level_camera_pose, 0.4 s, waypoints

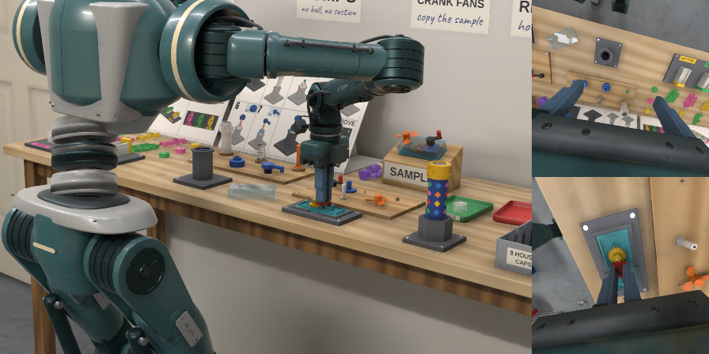R 128 519 1779, 0 100 -1, 64 0 76, 10. L -176 258 2068, 0 100 0, -77 0 64, 110. Base. Camera 562, 0 26 97, 100 -1 0
R532630695500600499564500576010 L456564767500600500423500564110 B500500500

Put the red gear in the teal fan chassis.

R532631695500600499564500576000
